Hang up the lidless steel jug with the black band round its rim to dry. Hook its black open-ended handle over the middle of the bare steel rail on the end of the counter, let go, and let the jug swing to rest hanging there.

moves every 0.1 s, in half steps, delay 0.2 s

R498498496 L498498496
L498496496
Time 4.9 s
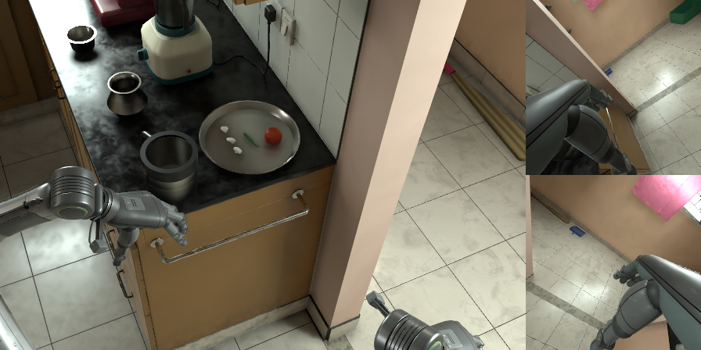C551 R584764363500600500591500542114t518487647i525624648m505625649r485625645l467623622e537774301 L454776428500600500409500458115t518513647i525376648m505376649r485375645l467377622e360769415

L499494498
Re506504504 L499490498e502494504
hold
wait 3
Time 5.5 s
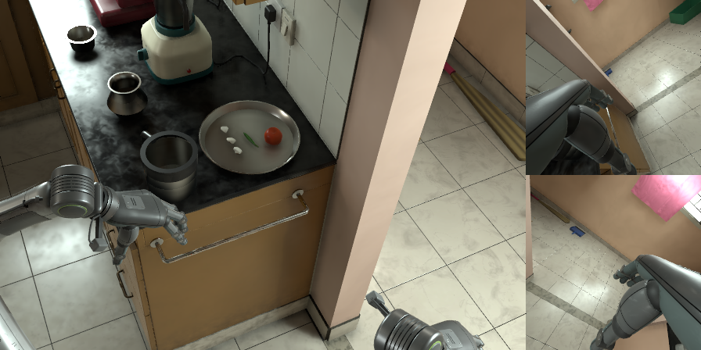C551 R584764363500600500591500542114t518487647i525624648m505625649r485625645l467623622e538774301 L454775428500600500409500458115t518513647i525376648m505376649r485375645l467377622e360768415

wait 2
R498496496 L498494496
R498490496e496490502 L498490496e503492503
R498482496e498482501 L498482496e502484504
R498472496e499476503 L498472496e503478507
R498466496e499468503 L499466498e502470506
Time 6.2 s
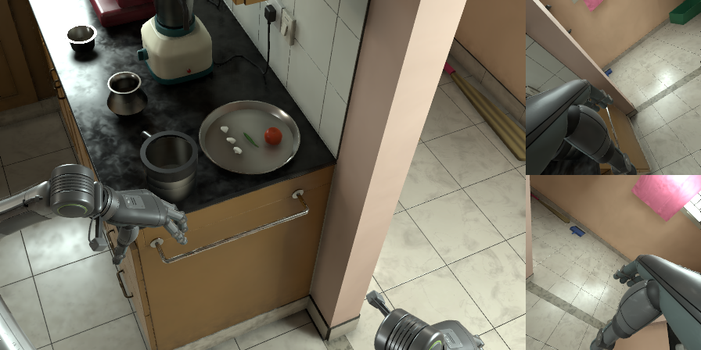C551 R584764363500600500591500542114t518487647i525624648m505625649r485625645l467623622e537773301 L454775428500600500409499458115t518513647i525376648m505376649r485375645l467377622e360768415

R498460496e499460503 L499458498e502462506
R498452496e496452502 L499450498e503454501
R498444496e492442501 L498442496e502444495
R498436496e487430499 L498436496e502436488
R498438496e488434498 L498438496e501440493
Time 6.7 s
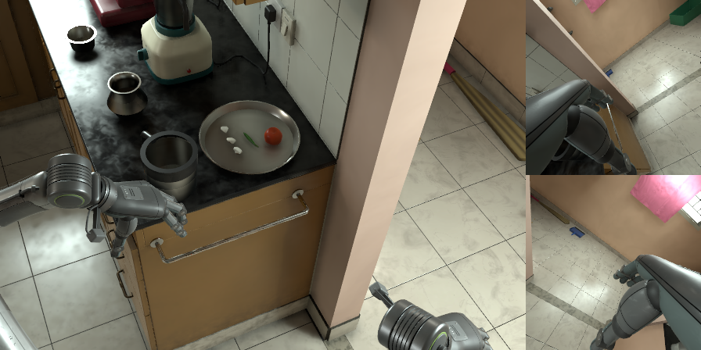C551 R584756363500600500591500542114t518487647i525624648m505625649r485625645l467623622e538766301 L454767428500600500409499458115t518513647i525376648m505376649r485375645l467377622e360760415

R498442496e492440501 L498442496e503444497
R498448496e496448502 L501448497e503450503
R499450498e498450501 L501448497e502452504
R498448496e499450503 L498448496e502452506
R498446496e499448503 L498446496e502450504
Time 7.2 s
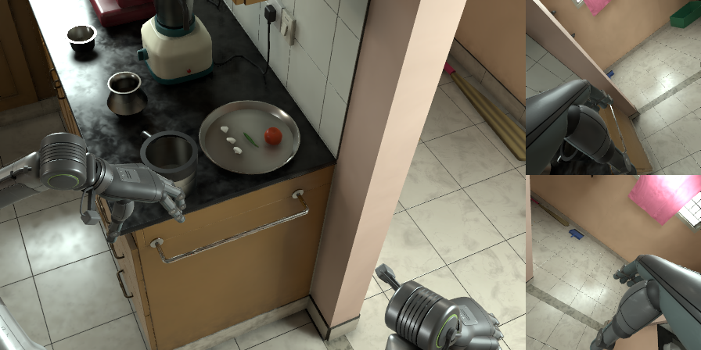C551 R584743363500600500591500542114t518487647i525624648m505625649r485625645l467623622e536752301 L454755428499600500409499458115t518513647i525376648m505376649r485375645l467377622e360747413

R498446494e498446501 L498446496e502448504
R498446496e496444502 L498444496e503446501
R498448496e498448501 L498446496e502450504
R498446496e496446502 L498444496e503448501
R498448496e498448501 L498446496e502450506
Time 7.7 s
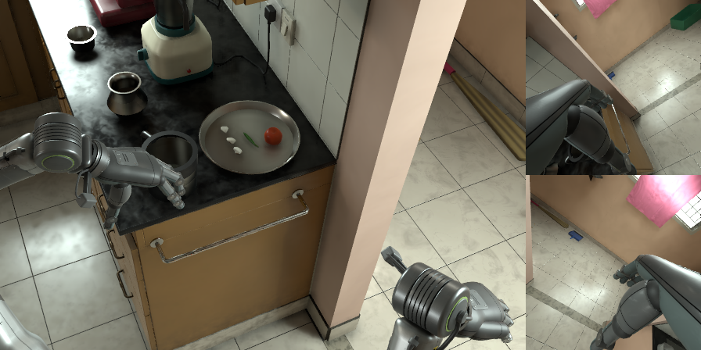C551 R584732363500600500591500542114t518487647i525624648m505625649r485625645l467623622e536741301 L454743428500600500409499458115t518513647i525376648m505376649r485375645l467377622e360736413

R498444496e496444502 L499444498e503448503
R498446494e499448503 L498446496e502450506
R498448494e499450503 L498448496e502450506
R498450496e499452503 L498450496e502452506
R498446496e494444502 L499446498e503448501
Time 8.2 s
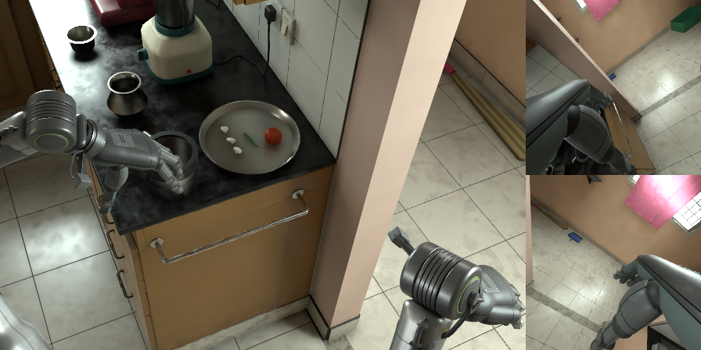C551 R584720364500600500591500542114t518487647i525624648m505625649r485625645l467623622e536729301 L454731428500600500409499458115t518513647i525376648m505376649r485375645l467377622e360724413

R497446497e494444502 L498446496e503448503
R496446495e498448501 L498446496e502450504
R498446494e496446502 L498446496e503448503
R498448496e498448501 L498446496e503450503
R498446496e496444502 L498444496e503446501
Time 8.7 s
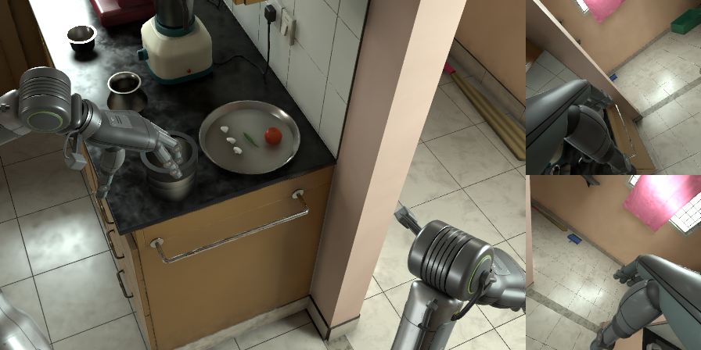C551 R584709364500600500591500542114t518487647i525624648m505625649r485625645l467623622e536718301 L454720428500600500409499458115t518513647i525376648m505376649r485375645l467377622e360713413

R498448496e499450503 L498446496e502450506
R498448494e499448503 L498446496e502448506
R498446494e496446502 L498446496e503448503
R498446496e494444500 L498446496e503448501
R498448496e498448501 L498448496e502452506
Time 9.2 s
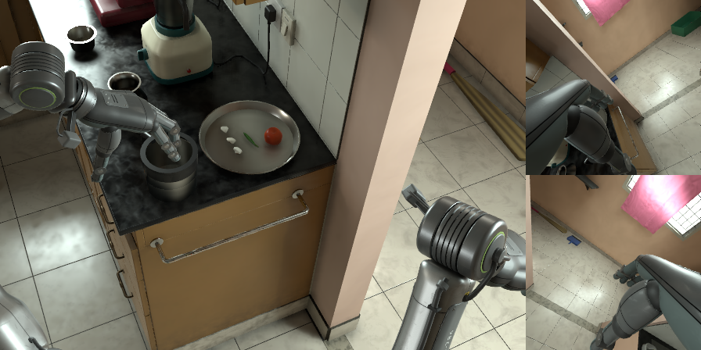C551 R584697364500600500591500542114t518487647i525624648m505625649r485625645l467623622e536707301 L454709428500600500409499458115t518513647i525376648m505376649r485375645l467377622e360702413

R498448494e498448501 L498446496e502450506
R498446494e496446502 L498446496e503448503
R498448496e496448502 L500446496e503448503
R498446494e496444502 L498446496e503448503
R498448494e498448501 L498446496e504450505
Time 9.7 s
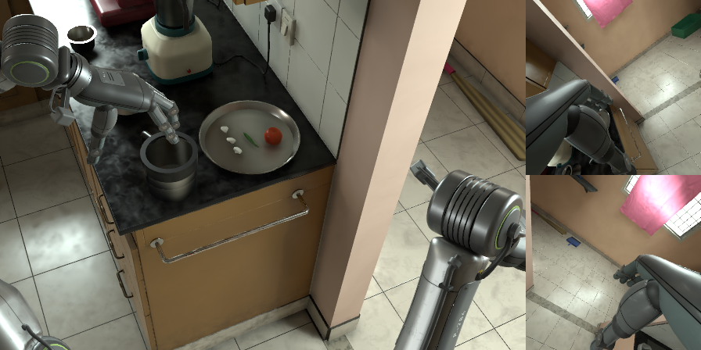C551 R584686364500600500591500542114t518487647i525624648m505625649r485625645l467623622e536695301 L454697428500600500409499458115t518513647i525376648m505376649r485375645l467377622e360690413

R498446494e496446502 L498446496e503448503
R498446496e496446502 L498446496e503448503
R498448496e496448502 L498448496e502450506
R498452494e502454504 L498450496e504454509
R498458494e509464505 L498456496e503462518
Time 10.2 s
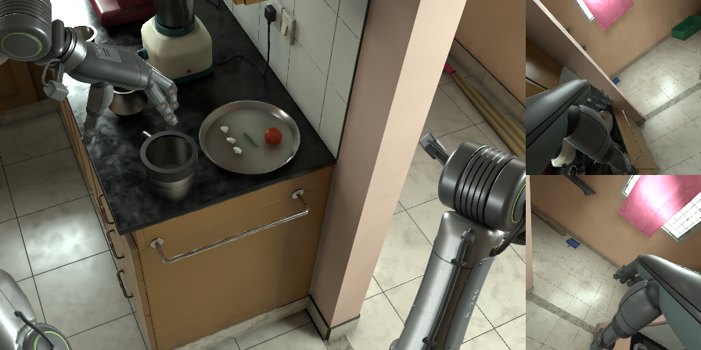C551 R584675364500600500591500542114t518487647i525624648m505625649r485625645l467623622e536684301 L454686428500600500409499458115t518513647i525376648m505376649r485375645l467377622e360679413

R498466496e509472505 L498464496e503470518
R498474496e503476503 L498474496e504478514
R498484496e499482503 L498482496e502484506
hold
hold
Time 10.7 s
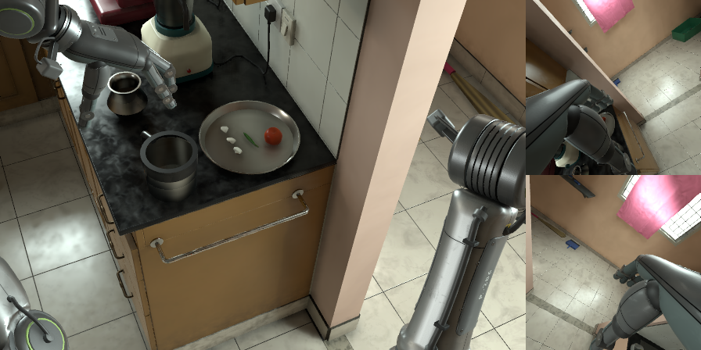C551 R584666364500600500591500542114t518487647i525624648m505625649r485625645l467623622e538676301 L454677428500600500409500458115t518513647i525376648m505376649r485375645l467377622e360671415

hold
R498496494
hold
hold
E501502
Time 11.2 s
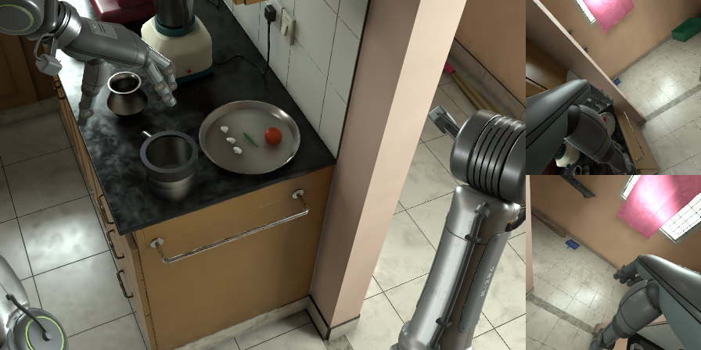C551 R584665364500600500591500542114t518487647i525624648m505625649r485625645l467623622e538675301 L454676428500600500409499458115t518513647i525376648m505376649r485375645l467377622e360670415

E513519
E531546
E547570
E552577
E541561
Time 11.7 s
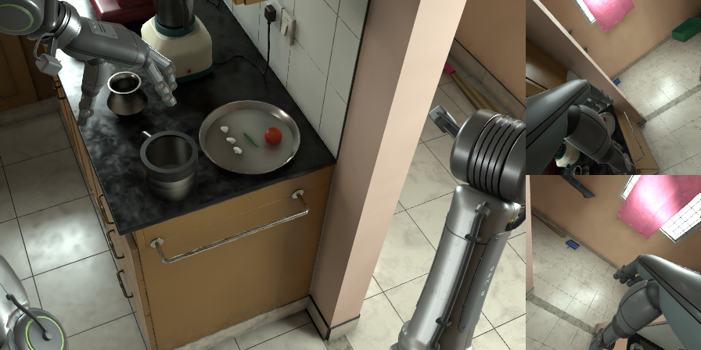C551 R584665364500600500591500542114t518487647i525624648m505625649r485625645l467623622e538675301 L454676428500600500409499458115t518513647i525376648m505376649r485375645l467377622e360670415

hold
hold
hold
hold
hold
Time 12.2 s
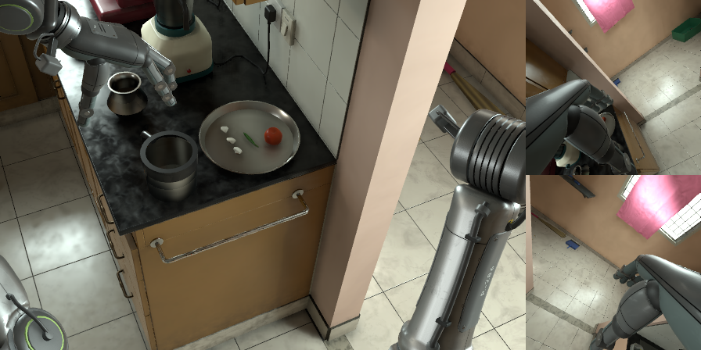C551 R584665364500600500591500542114t518487647i525624648m505625649r485625645l467623622e538675301 L454676428500600500409499458115t518513647i525376648m505376649r485375645l467377622e360670415

hold
L500498498
L503508504500502502500t500497501i500504501m500504500r500504500l500503501
L506520513499506506500t500493501i500507501m500507500r500507500l500505503
L512542528498512512500t500490501i500509500m500510500r500510500l500507504
L518562542496516517500t500489500i500509500m500510500r500510500l500506503
L522582555497520521500t500490500i500510500m500511500r500510500l500506503
L524594563495524521500t500490500i500510500m500511500r500510500l500505502
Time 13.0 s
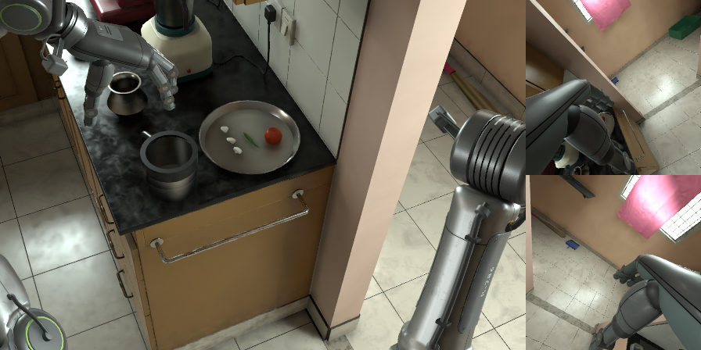C551 R584665363500600500591500542114t518487647i525624648m505625649r485625645l467623622e538675301 L455680430496600499408496461105t518505648i525384650m505383649r485382645l467382625e362671418

L524602565493526521500t500490500i500511500m500511500r500511500l500506502
L522604565492526517500t500489500i500510500m500511500r500511500l500508502
L520606566492526515500t500490500i500511500m500511500r500511500l500510501
L518606566492524511500t500491500i500511500m500511500r500511500l500510500
L516604564491522507500t500491500i500511500m500510500r500511500l500510500e532564552
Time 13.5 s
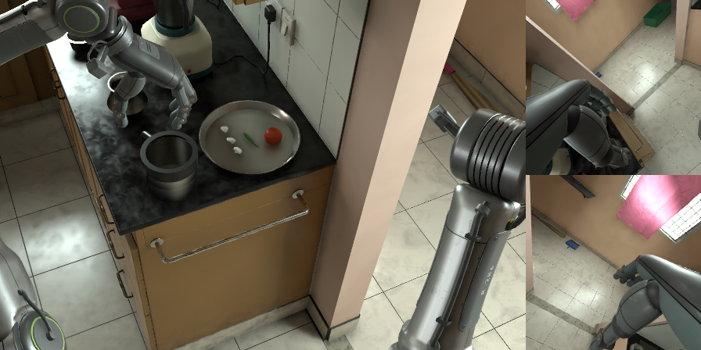C551 R584665364500600500591500542114t518487647i525624648m505625649r485625645l467623622e538675301 L460700445480598496405480478071t518489648i525400649m505400649r485399645l467394630e372682433

L511602563491522505500t500491500i500505500m500505500r500505500l500510500e532584554
L507600564492522501500t500502500m500501500r500504500l500505500e522564539
L505598562492522499500t500495499i500505499m500503499l500504500e519570532
L501598563493520495500t500499500i500502500m500502500l500501500
L500600565495520493500t500497500m500501500l500502500
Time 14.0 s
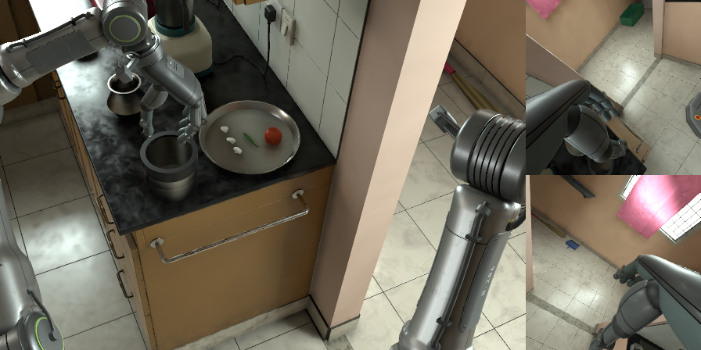C551 R584665364500600500591500542114t518487647i525624648m505625649r485625645l467623622e538675301 L464723460473596492404473497047t518477648i525413649m505412649r485412645l468410630e379698445

L498602569495522491500t500490498i500505499m500503499
L498604569496522486500t500498500i500499500m500501500
L496606569496522484500i500499500
L494604570498522484500
L494602568500522484500
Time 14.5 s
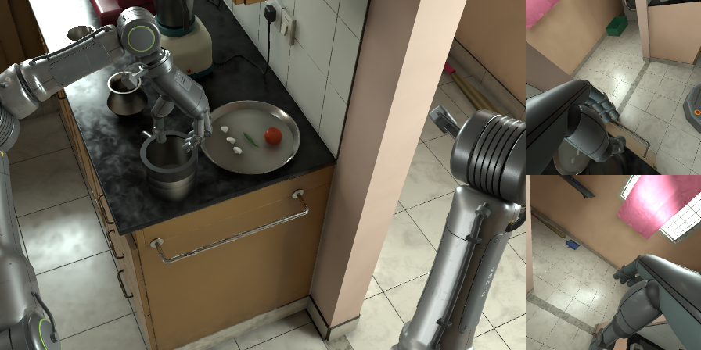C551 R584665363500600500591500542114t518487647i525624648m505625649r485625645l467623622e538675301 L465746475477597491403479515036t518470647i525418649m505416648r485414645l468412630e382713450

L496600567502522484500
L500600571503520481500
L501598575506520483500
L503590576508520485500
L503580574510520486500
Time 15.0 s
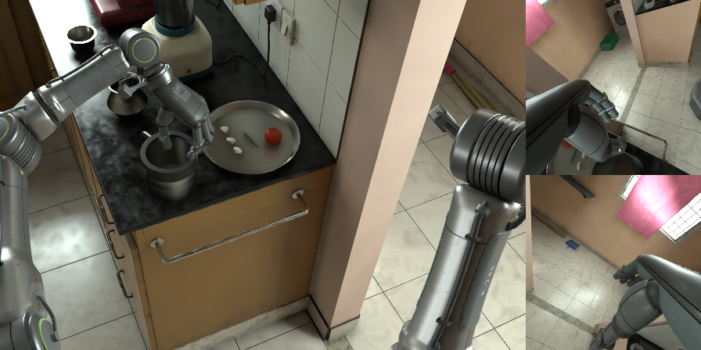C551 R584665364500600500591500542114t518487647i525624648m505625649r485625645l467623622e538675301 L465769492489599492405492531041t518473648i525415649m505415649r485414645l468412630e386734454

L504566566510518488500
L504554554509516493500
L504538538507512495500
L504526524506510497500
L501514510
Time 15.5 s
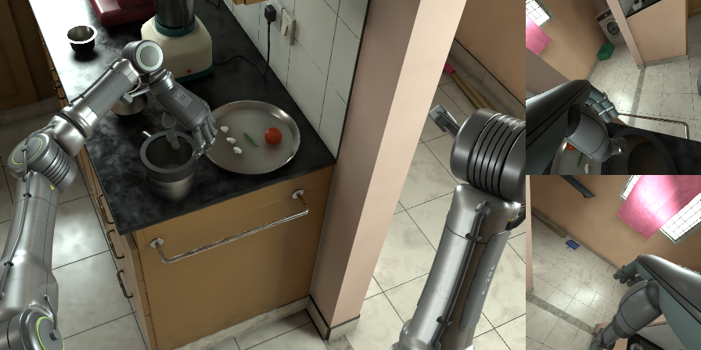C551 R584665364500600500591500542114t518487647i525624648m505625649r485625645l467623622e538675301 L466787508499600497410500544041t518473648i525415649m505415649r485414645l468412630e400749457

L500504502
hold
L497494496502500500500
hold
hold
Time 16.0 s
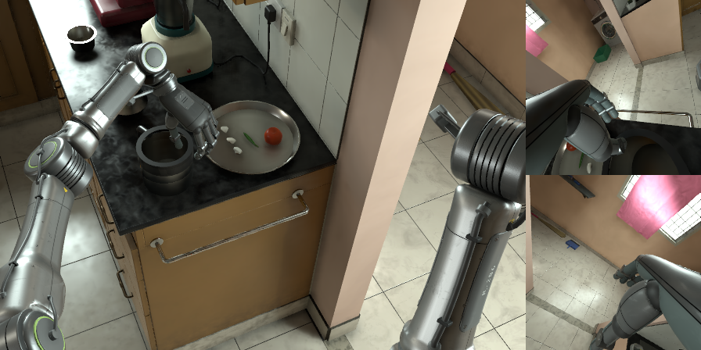C551 R584665364500600500591500542114t518487647i525624648m505625649r485625645l467623622e538675301 L467792512500600500412500548041t518473648i525415649m505415649r485414645l468412630e406751457

L496492501
L493486505
L484482516
L477482524500498500500
L474490526
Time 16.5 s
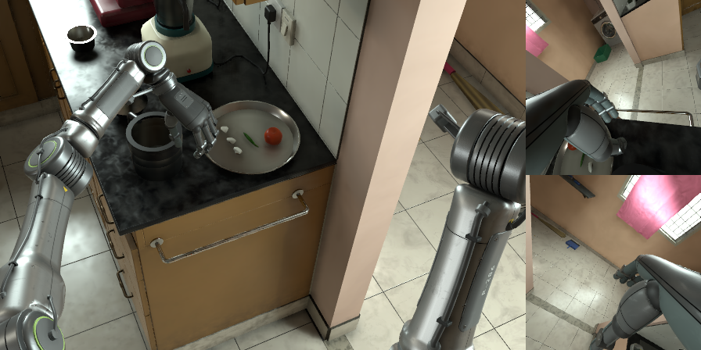C551 R584665364500600500591500542114t518487647i525624648m505625649r485625645l467623622e538675301 L467791513500600500412500548041t518473648i525415649m505415649r485414645l468412630e407751457

L475500524
L482506517
L487506510
hold
L495500497
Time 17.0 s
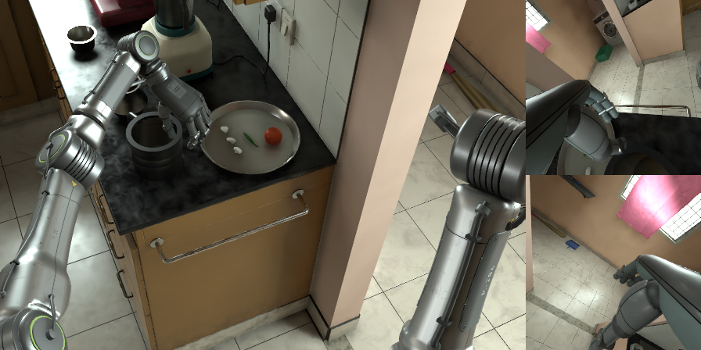C551 R584665364500600500591500542114t518487647i525624648m505625649r485625645l467623622e538675301 L462790519501600499412501547041t518473648i525415649m505415649r485414645l468412630e413747458

hold
L497498492502498500500
hold
L497496494
hold
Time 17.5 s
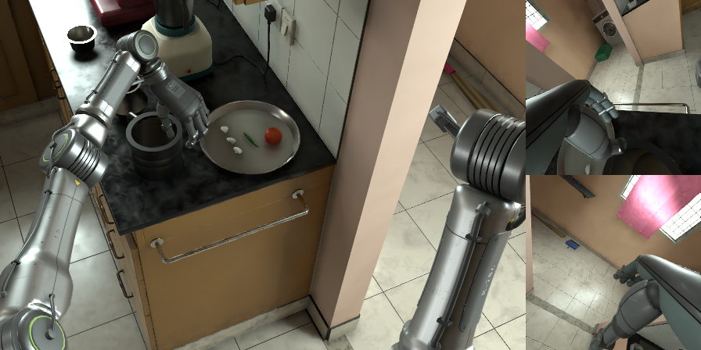C551 R584665364500600500591500542114t518487647i525624648m505625649r485625645l467623622e538675301 L462791520500600500412500547041t518473648i525415649m505415649r485414645l468412630e414746458

L498494498500496500500
L497492505500490500500
L494490513500480500500
L493486521500470500500
L492488529502462500500
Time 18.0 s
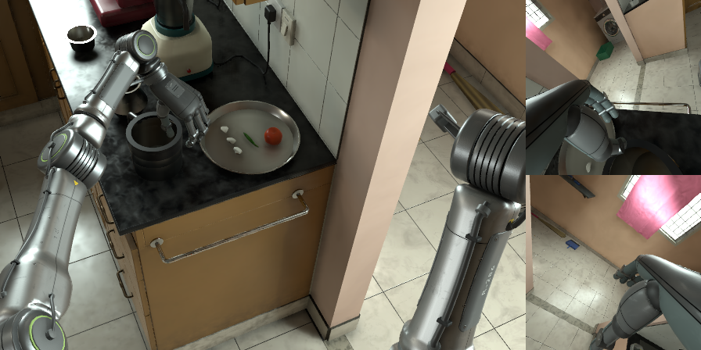C551 R584665364500600500591500542114t518487647i525624648m505625649r485625645l467623622e538675301 L462790521500600500410500544041t518473648i525415649m505415649r485414645l468412630e414746458

L491490536502458500500
L489498536502456500500
L491502536500458500500
L492506529500464500500
L495504523502472500500
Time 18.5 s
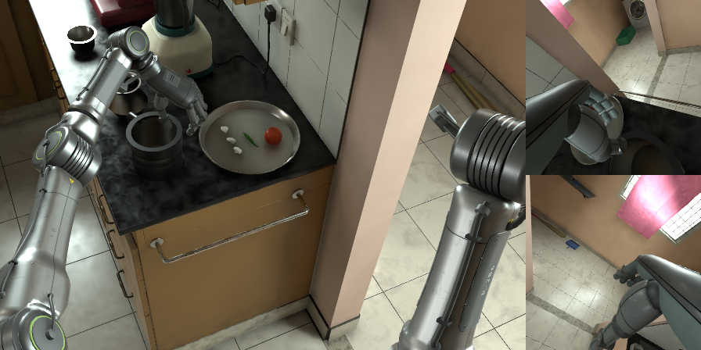C551 R584665364500600500591500542114t518487647i525624648m505625649r485625645l467623622e538675301 L460789528500600500402500522041t518473648i525415649m505415649r485414645l468412630e411745458

L496504513502480500500
L495502507502486500500
hold
L498498498502496500500
hold
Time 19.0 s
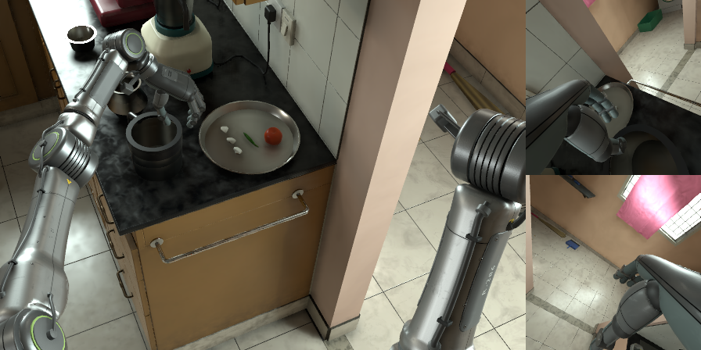C551 R584665364500600500591500542114t518487647i525624648m505625649r485625645l467623622e538675301 L459790534500600500400500499041t518473648i525415649m505415649r485414645l468412630e410745458

L499496494
hold
hold
L499490490501504504500
L498484488501508508500
L499476482502516514500
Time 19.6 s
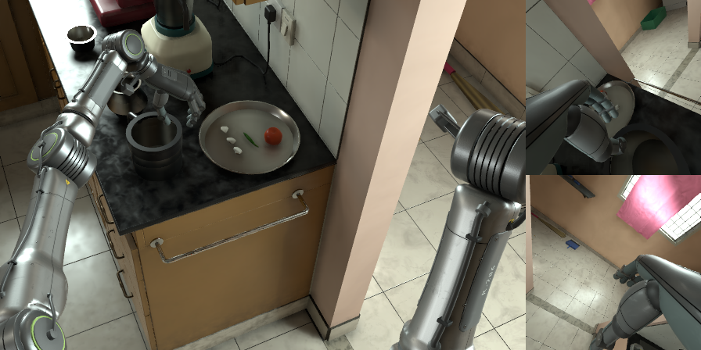C551 R584665364500600500591500542114t518487647i525624648m505625649r485625645l467623622e538675301 L459791535500600500400500496041t518473648i525415649m505415649r485414645l468412630e409745458

L499474478503524520500
L500474472504532526500
L502480469504536528500
L501490467504536530500
L500500470504534528500
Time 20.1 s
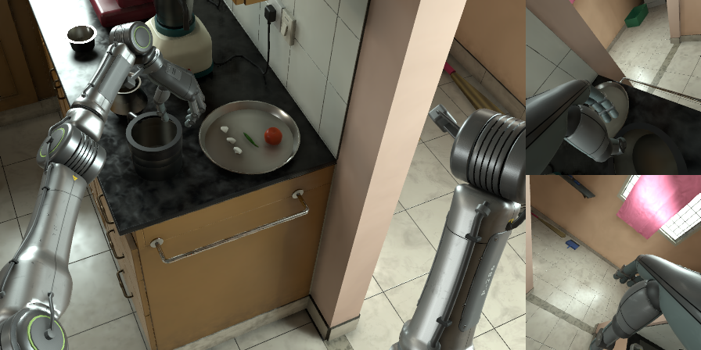C551 R584665364500600500591500542114t518487647i525624648m505625649r485625645l467623622e538675301 L459787533489599503401489509041t518473648i525415649m505415649r485414645l468412630e415742459

L498504474506530523500
L499506478505524519500
L498504484502518514500
L498502488501512510500
L501500490
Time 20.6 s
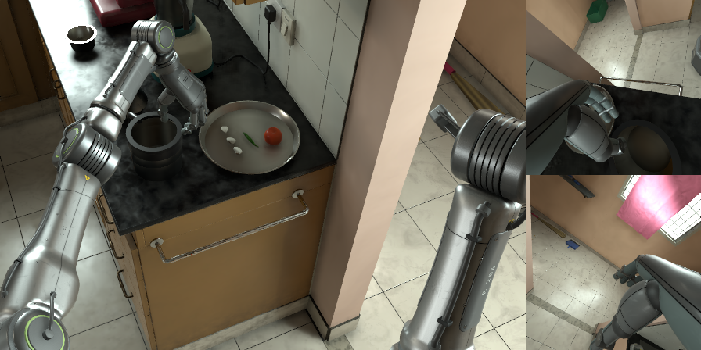C551 R584665364500600500591500542114t518487647i525624648m505625649r485625645l467623622e538675301 L458787528472595511410470532041t518473648i525415649m505415649r485414645l468412630e422742459

hold
hold
hold
hold
hold
L497496490
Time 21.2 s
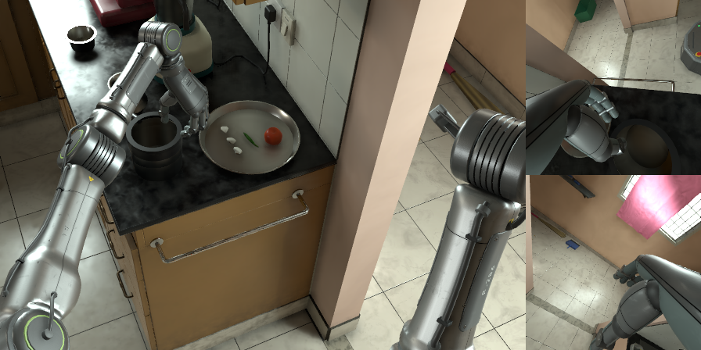C551 R584665364500600500591500542114t518487647i525624648m505625649r485625645l467623622e538675301 L458787528468594513414466537041t518473648i525415649m505415649r485414645l468412630e424743458

L496494488
L494494487
hold
hold
hold
L499510496t500499500r500501500
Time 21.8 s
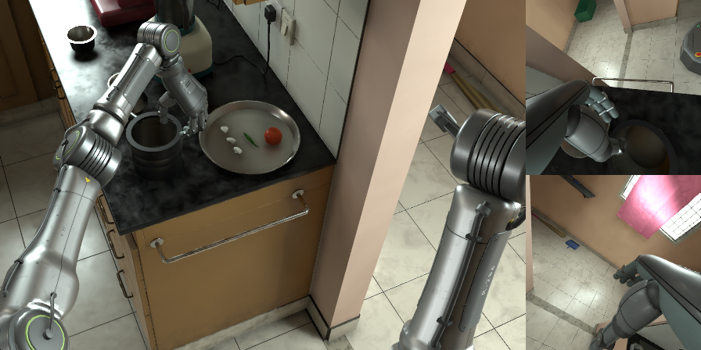C551 R584665364500600500591500542114t518487647i525624648m505625649r485625645l467623622e538675301 L458787527468594514414465537041t518473648i525415649m505415649r485414645l468412630e422744458

L500524498t500496500i500504500m500504500r500504500l500504500
L500544498t500495500r500505500l500505500
L500558500t500495500i500505500m500505500r500505500l500505500
L498566498500502498500t500496500i500505500m500505500r500505500l500505500
L497566496t500496500i500505500m500505500r500505500l500505500
